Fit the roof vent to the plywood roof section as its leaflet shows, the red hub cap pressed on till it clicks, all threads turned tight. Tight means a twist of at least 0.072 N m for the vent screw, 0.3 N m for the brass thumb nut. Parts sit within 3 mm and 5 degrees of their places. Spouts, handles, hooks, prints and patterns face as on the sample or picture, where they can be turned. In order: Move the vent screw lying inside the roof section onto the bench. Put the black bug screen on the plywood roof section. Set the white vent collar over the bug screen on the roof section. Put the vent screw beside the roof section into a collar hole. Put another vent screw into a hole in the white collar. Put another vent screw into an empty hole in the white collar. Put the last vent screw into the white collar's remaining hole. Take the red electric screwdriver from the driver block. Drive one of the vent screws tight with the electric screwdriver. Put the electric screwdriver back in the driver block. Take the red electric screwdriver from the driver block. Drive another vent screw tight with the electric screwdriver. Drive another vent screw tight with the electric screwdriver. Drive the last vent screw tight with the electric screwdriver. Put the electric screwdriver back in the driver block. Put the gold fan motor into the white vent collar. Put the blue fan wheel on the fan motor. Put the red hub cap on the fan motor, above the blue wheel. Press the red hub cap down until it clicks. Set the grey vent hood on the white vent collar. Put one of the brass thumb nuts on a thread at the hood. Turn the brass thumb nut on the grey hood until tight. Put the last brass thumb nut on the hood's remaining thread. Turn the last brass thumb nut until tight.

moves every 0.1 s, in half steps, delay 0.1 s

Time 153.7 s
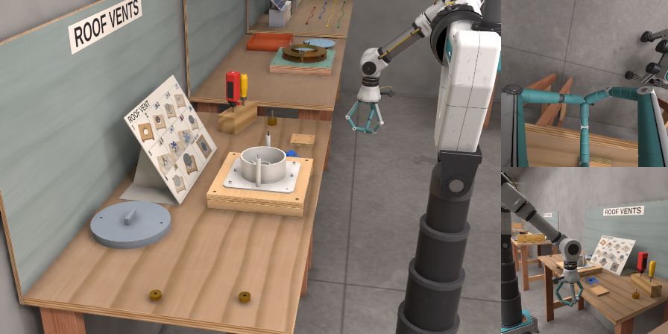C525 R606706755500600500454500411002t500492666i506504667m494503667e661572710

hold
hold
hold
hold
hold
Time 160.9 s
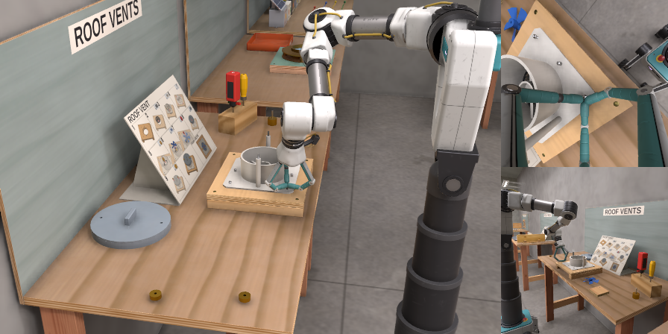C525 R527696630497593537508538408002t500491666i505505667m495504668e554589680

R504500489t500500499i498498498m501500500
R504498489t500499500i499500499m500501501
R502496493t500499500i500502500m499501501
Rt500499499i502502499m498502500
R502494496t500498499i502502499m497502500
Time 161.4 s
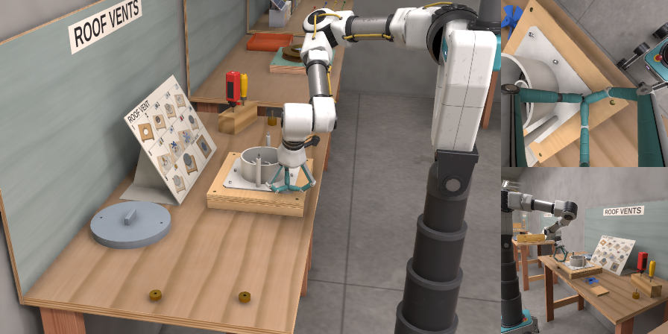C525 R527696628497593537508537407005t500488667i506505668m494504667e554589680

Rm498501500
Rt500499500i503501500m496502500
Rt500501501i503501501
Rm498501500
hold
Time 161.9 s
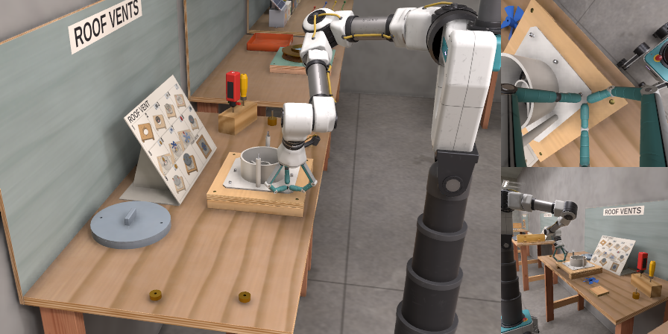C525 R527696628497593537508537408012t500487666i510507667m490506667e553589680

Rt500500501i501500500
hold
R503498500
hold
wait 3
R502480496t500496500i503501500m497502500
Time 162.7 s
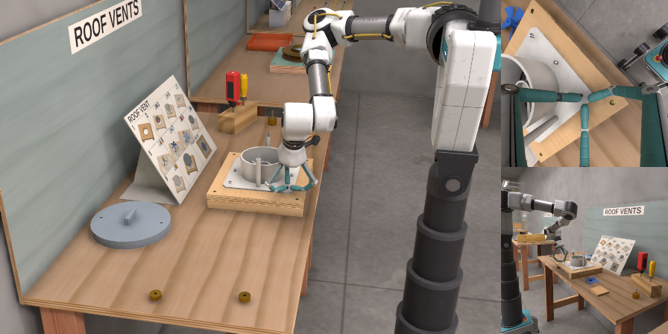C525 R527696628497593537508537408013t500487668i511507668m489507667e554589680

R501458494497500500500
R502420496487500500500e527446540
R503394500473500497500e558428572
R500390507455500496500
R503402510445500496500
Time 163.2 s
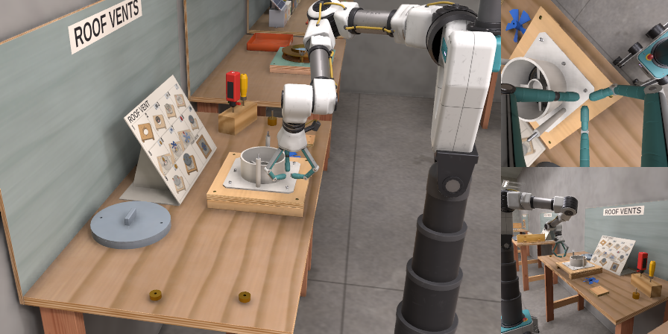C525 R527682628498597526508526404020t500483668i514508668m486508667e561580689

R502422509449500495500
R499436506462500499500
R500456500477500499500
hold
hold
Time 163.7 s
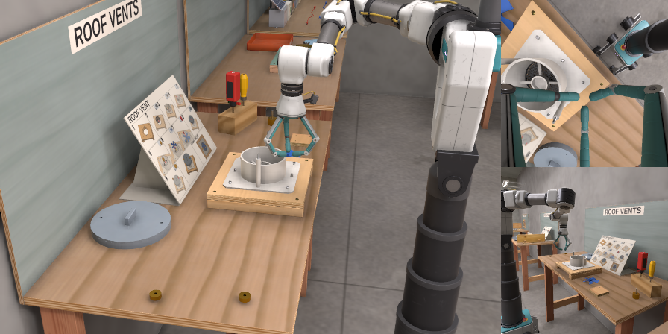C525 R527671628499600501508501400020t500483668i514508668m486508667e576575701

hold
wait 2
Rt500497504i503502504m497501504
Rt500480519i516510519m483509519
Rt500451530i541524531m459524531
Rt500435524i551530525m449530525
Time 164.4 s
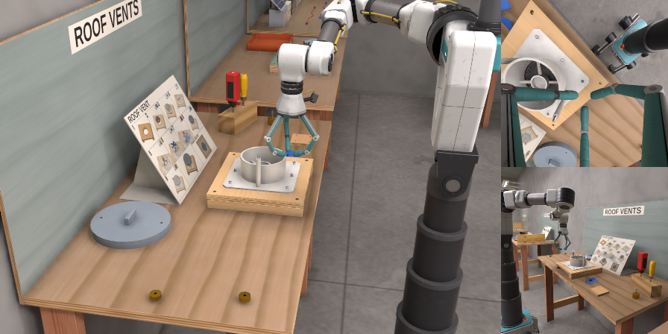C525 R527670628499600500508500400048t500468683i526515682m474515682e577575701

Rt500448510i543524511m457525511
Ri528516501m472516501
Rt500491499i514508499
hold
hold
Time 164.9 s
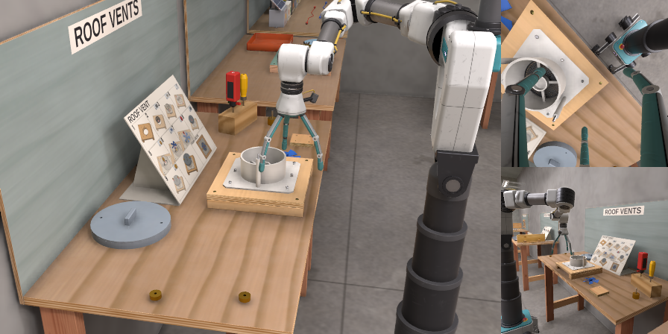C525 R527670628499600500508500400175t500404700i584548700m417548700e577575701

R500480497
R500460497
R500436497
R500424497502500499500e511458504
R503430498
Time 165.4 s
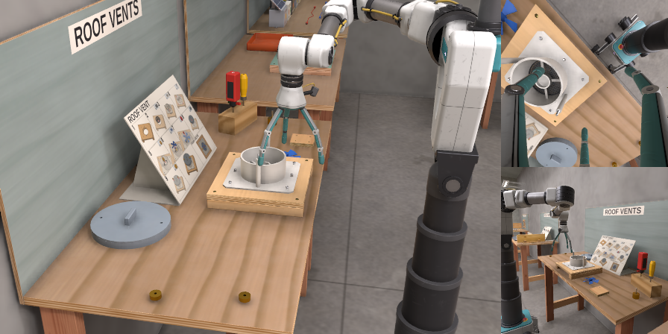C525 R527662628499600500508500400175t500404699i584548700m417549700e578571702

R500444497
R502464496
hold
hold
hold
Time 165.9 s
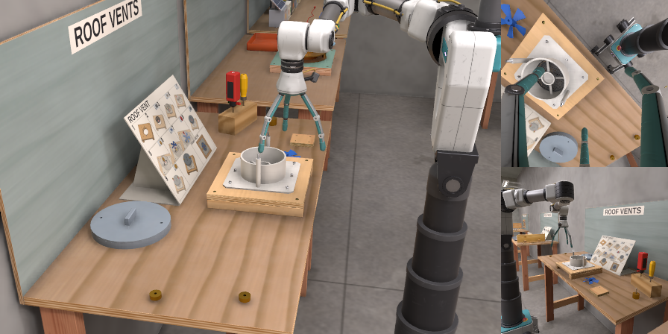C525 R527655628500600500508500400175t500404699i584548700m417548700e578567702

hold
hold
B505495500
B514487499
B524477499
B532469499
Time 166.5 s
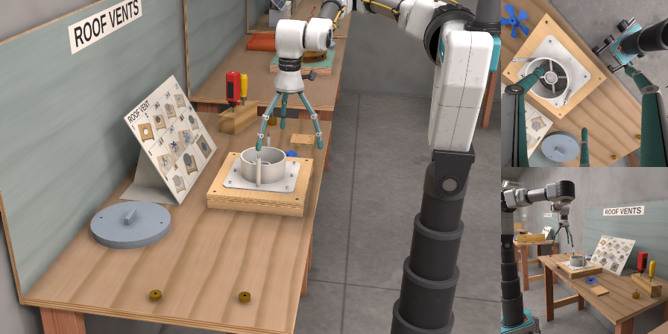C525 R523655632500600501508501400175t500404699i584548700m417549700e575567708

B539463498
B543459498
B545457498
B545458498
B543461498
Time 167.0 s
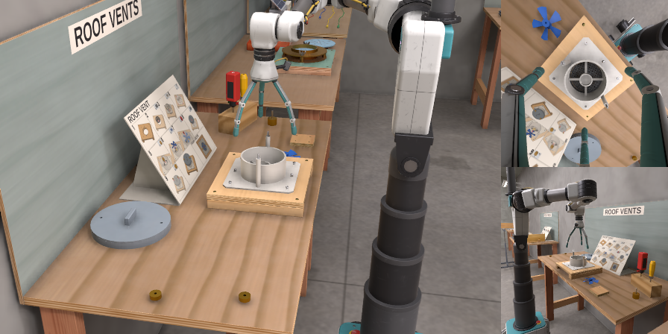C525 R506655662500600500507500400175t500404699i584548700m417548700e558567735

R501496492500500500500 B539465498
R502496489 B532471499
B524479499
B514487499
hold
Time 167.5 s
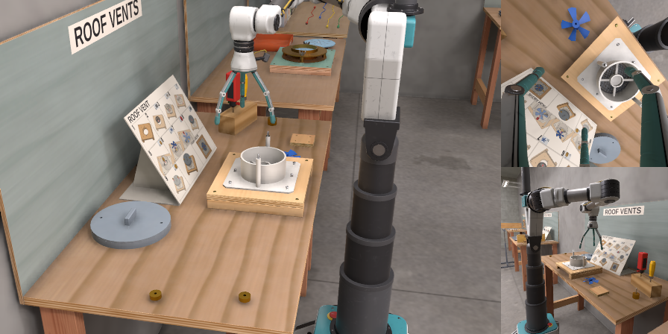C525 R495655679500600500507500400175t500404699i584548700m417548700e547567751

hold
hold
hold
hold
hold
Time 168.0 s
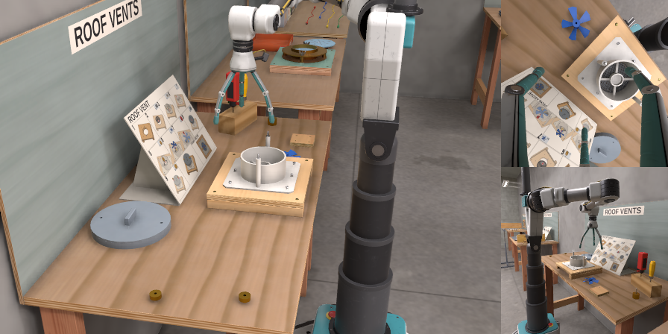C525 R494655678500600500507500400175t500404699i584548700m417548700e546567752

hold
hold
hold
hold
R499490516500512500500t500501500i499499500m501499500
R498484534500522500500t500507500i494496500m506496500
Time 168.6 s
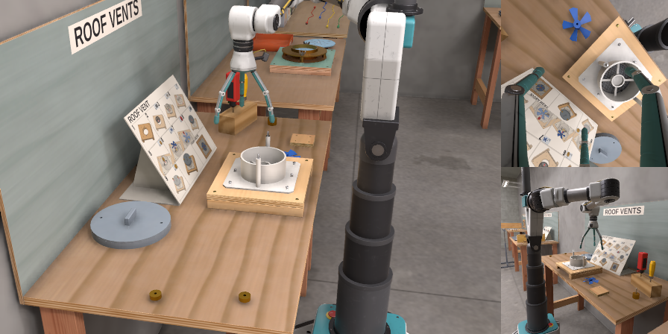C525 R495655679500600500507500400175t500404699i584548700m417548700e547567753

R496476552500534500500t500512500i490494500m510494500
R495474561500538500500t500512500i491495500m509495500
R495472564500542500500t500512500i491495500m509495500
R493472565500542500500t500512500i491495500m509495500
R494472566500542500500t500511500i491495500m509495500
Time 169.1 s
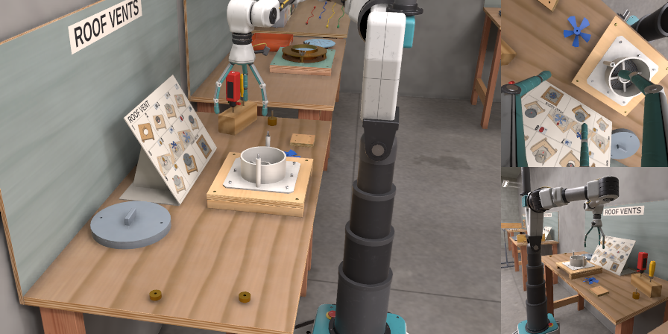C525 R494651689500600500486500401150t500420700i571541700m429541700e554566756

R494472566502542499500t500512500i491495500m509495500
R494470566503542500500t500512500i491495500m509495500e549494519
R494470566503542500500t500511500i491495500m509495500e544494515
R496472565500542500500t500512500i491495500m509495500e545492514
R496474565500542500500t500512500i491495500m509494500e542498513
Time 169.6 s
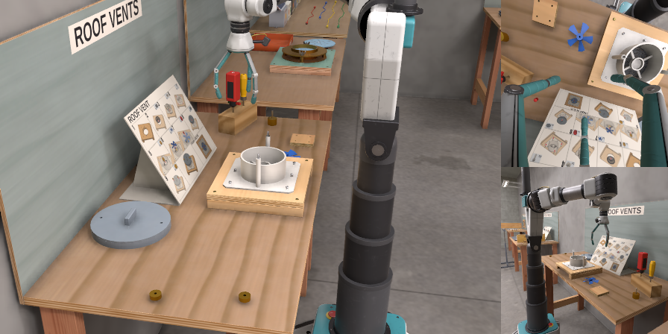C525 R492645704500600500455500411110t500441700i555532700m445532700e565565761

R494474566500542500500t500512500i491495500m509494500
R494476566500542500500t500512500i491495500m510494500
R493478568502544499500t500505500i490494500m510495500
R493478568503544500500t500505500i490494500m510494500
R494480569503544500500i498499499m502499499
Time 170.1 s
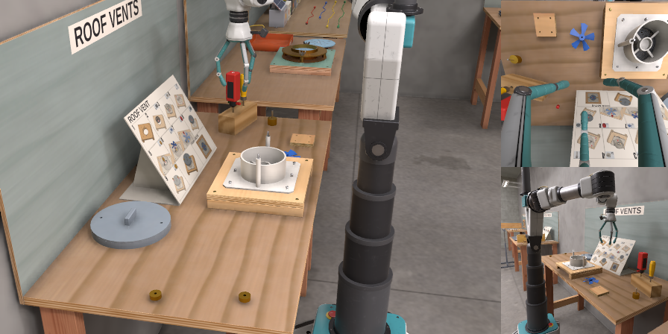C525 R491642717500600499433500426078t500458700i542524700m459523700e570565762

R494482569501544502500t500509499i494497499m506496499
R494484569500544500500t500501500i496498500m503498500
R494486569500544500500t500503499i493496499m506496499
R494488569500544500500t500497500i499499500m501500500
R494490569500546500500m499501500e517496503
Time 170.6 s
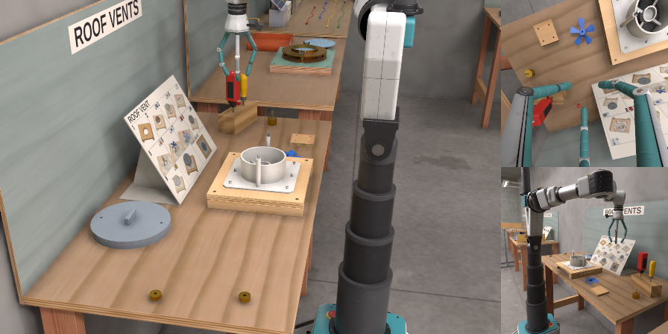C525 R489638733500600500412500453060t500464699i532518699m468518699e576566764

R495490571501546502500e514496502
R494492572503546500500e511498502
R492494570503544500500
R492496570502544499500
R494498569500544500500
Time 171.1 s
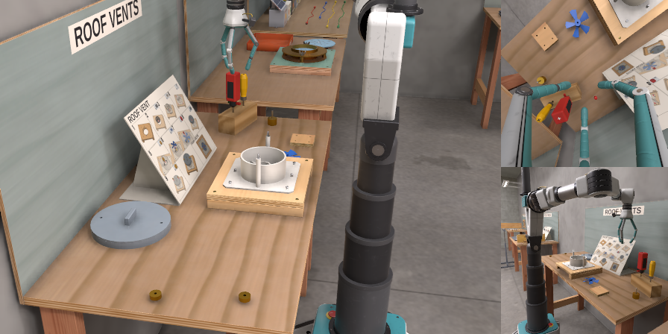C525 R487637748500600500401500483063t500462699i533519699m467519699e578566764

R494498569500546500500
R495498571501546502500
R495498571501546502500
R494498569503544500500
R494500569502544499500
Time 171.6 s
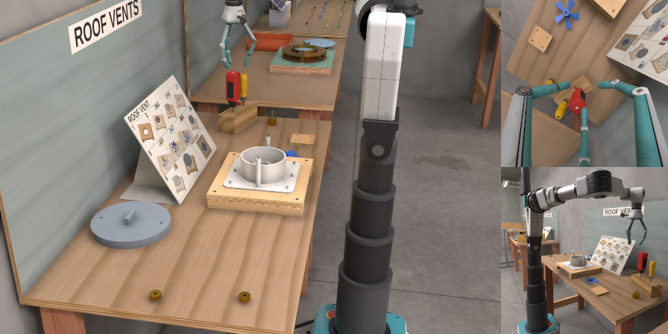C525 R486637761500600499401500512063t500462699i533519699m467519699e578567764

R494502569502544499500
R493508565500542500500
R496520548501530502500e492502499
R499530526501518502500
R502526509
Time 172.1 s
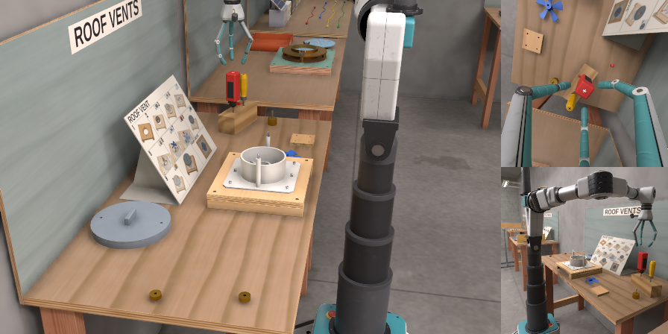C525 R484640776500600499409501541064t500462699i533519699m467519699e576567764

hold
hold
hold
hold
hold
hold
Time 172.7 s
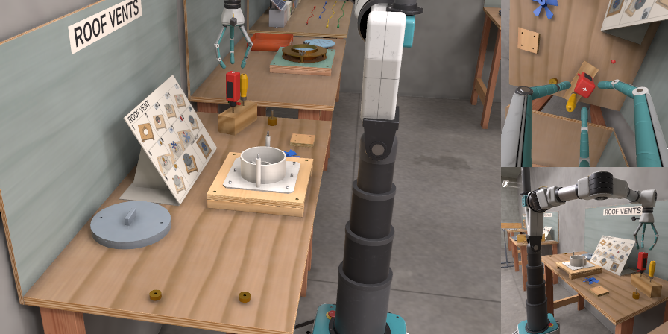C525 R484643777500600500410500543064t500462699i533519699m467519699e576567764

hold
R502496496
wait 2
R500522497500502500500
R500550500500504500500
R500588500
R500614500
R502624499e486534498
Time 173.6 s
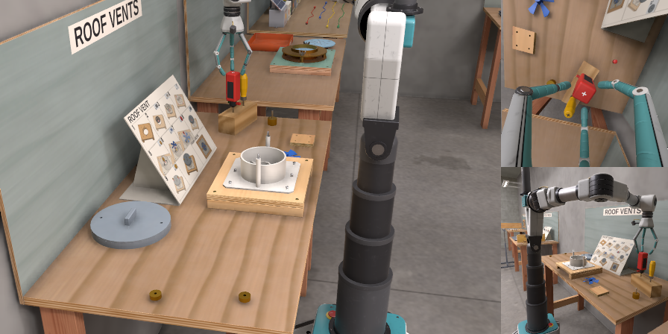C525 R484654777500600500410500545064t500462699i533519699m467519699e575571764

R503616498501502502500e482532499
R503592498e486524498
R502566496
R502538496
R502516496
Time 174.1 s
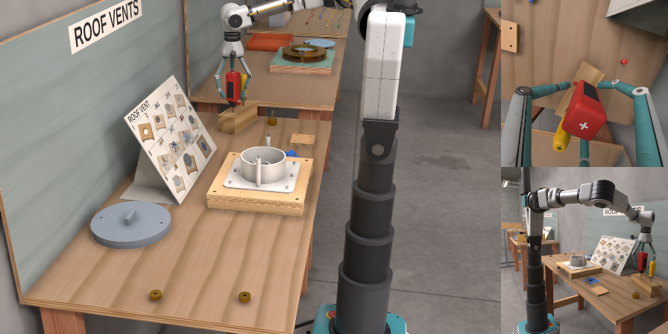C525 R484673777500600500411500545064t500462699i533519699m467519699e572575763

hold
hold
hold
Rt500502500i498499500m502499500
Rt500508500i493496500m507496500
Rt500512500i490494500m510494500
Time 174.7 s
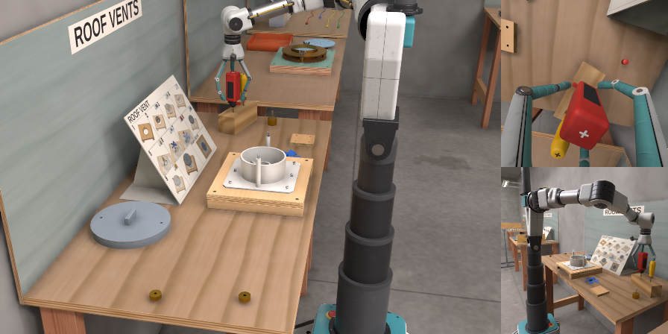C525 R484674777500600500411500545061t500463699i532518699m468519699e572576763

Rt500511500i491495500m510494500
Rt500511497i485492496m515492496
Rt500526490i464479484m536480485
Rt500543480i444468467m556469468
Rt500545478i439466462m560467463
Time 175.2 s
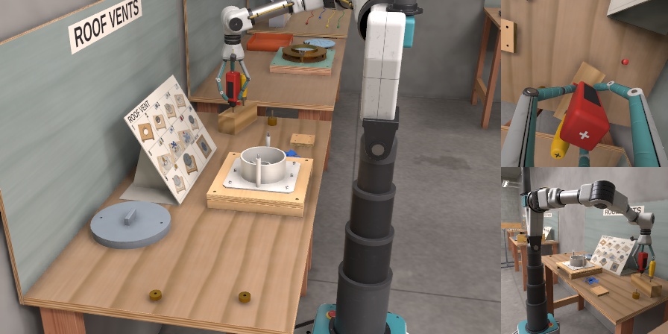C525 R484674777500600500411500545039t500478697i524513699m476513699e572576763

Rt500543480
Rt500541482m560466463
Rt500540482
Ri439467463
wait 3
Ri439468463m561468463
R503492498
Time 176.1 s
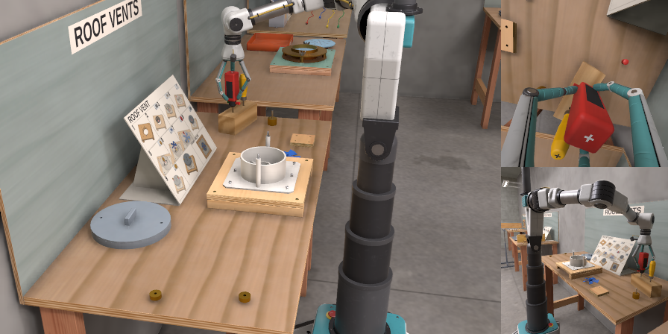C525 R484674777499600500411499545037t500479696i524513698m476513698e573576764

hold
hold
R502474496t500539483i438469462
R502454496
R502422496
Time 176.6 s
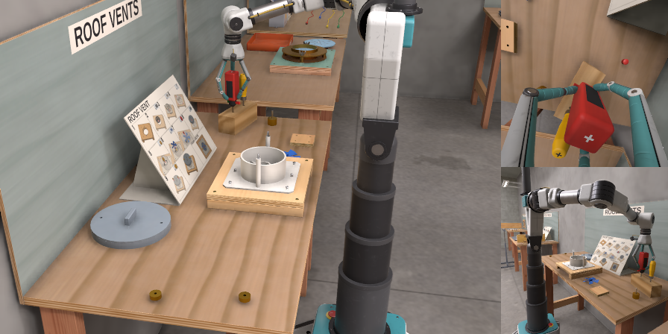C525 R484673777500600500411499545037t500479696i523513698m476513698e573576764

R502402496
R502392496m562469462
R502396496e502470499
R502414496
R502432496
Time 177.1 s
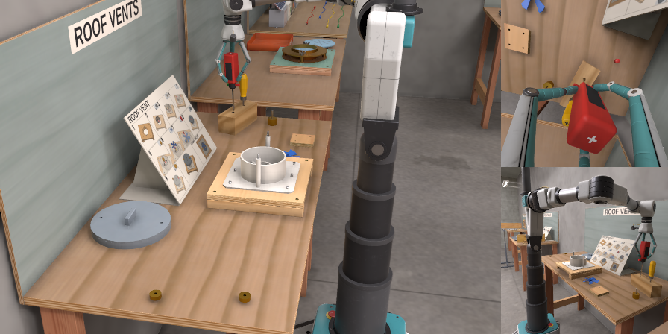C525 R484653777499600500411499545037t500480696i523514698m476514698e576570764

R502458496
hold
Rt500538484i437469461m563469461
hold
hold
hold
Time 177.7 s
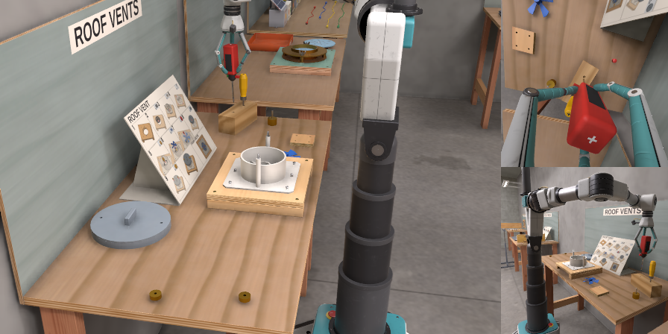C525 R484649777500600500411500545037t500480696i523514698m476514698e576569764

hold
R502496496t500537485m564470461
R504498495
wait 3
Rt500536486i436469460m564469460 B499500500
B492500500
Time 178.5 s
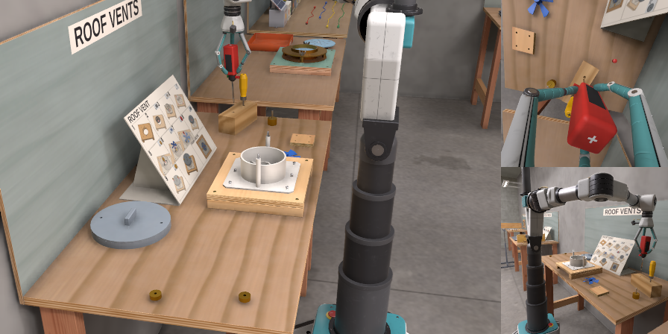C525 R484649777500600500411500545037t500480696i524514698m476514698e576569764

B478500501
B463500502
B452500503
Rt500535486i435470459m564469459 B445501503
R500494497 B442501504
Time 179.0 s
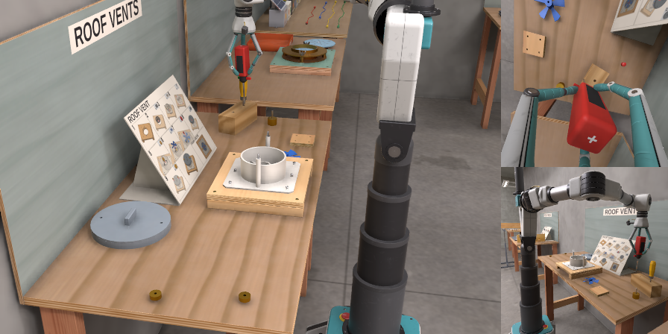C525 R500649772500600500411500545037t500480696i524514698m476514698e595569759

B444501503
B451501502
Rt500534487m565469459 B463501502
B478500502
B492500500
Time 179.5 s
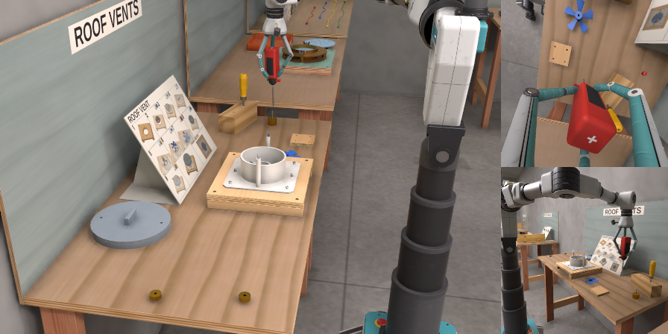C525 R522648765499600500410499544037t500480696i523514698m476514698e614569754

hold
Rt500533487i435470458m565470458
hold
hold
hold
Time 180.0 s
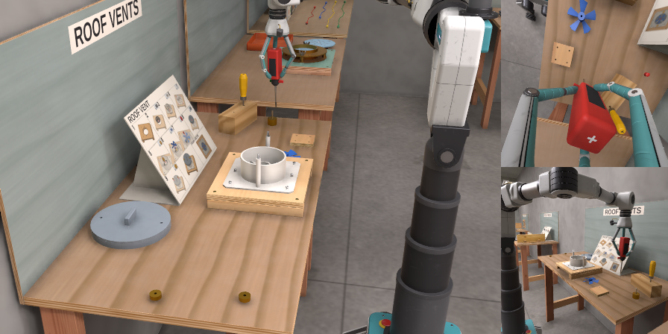C525 R524649765500600500410500544037t500480696i524514698m476514699e616569753

hold
R494496475t500532488i434470457m566470457
R486496448
R473498410
R461498380
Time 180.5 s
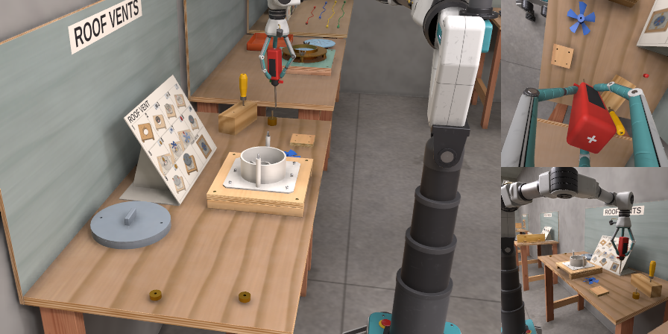C525 R522649761500600500410500544037t500480696i524514699m476514699e614569753

R452500358e443488483
R450500348
R449500344
R451500342t500531489i433470457m567470456
R448502342e415494463
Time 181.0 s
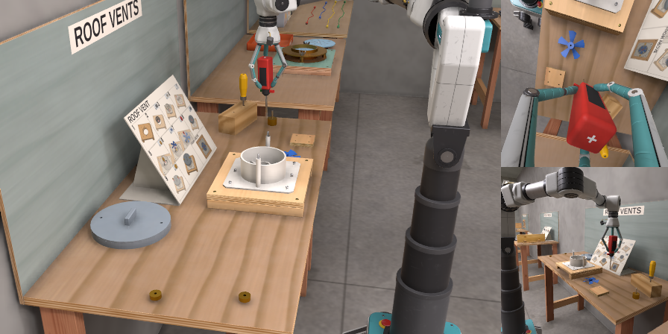C525 R513650736500600501410500544037t500480696i524514699m476514698e604567750

R448500342500502500500e413490457
R448502342e408490449
R451502342e410494445
R450502345e410496439
R452502351t500530489i432471456e411496434
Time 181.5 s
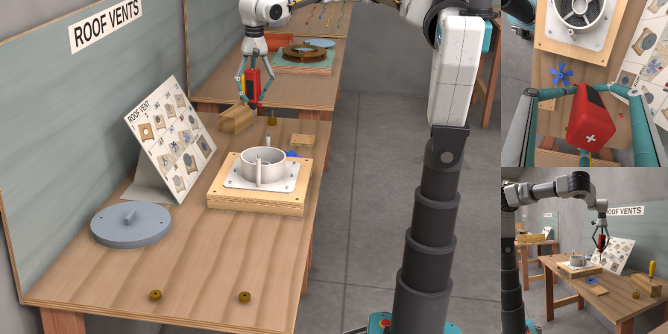C525 R501651702500600501410500545037t500479696i524514698m476514698e582565738

R458506369e425498439
R467510392498500501500
R480520430
R491528464
R498522487
